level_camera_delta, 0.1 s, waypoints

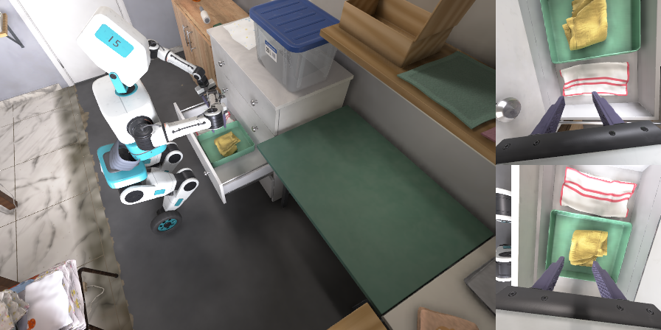R -231 1244 1190, 0 100 0, 88 0 47, 70. L -287 1250 1435, 18 98 10, -86 21 -46, 68. Base. Camera 1452, -3 81 58, 100 4 0

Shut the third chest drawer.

R500466499500500500500 L500466500501500500500 B500500500
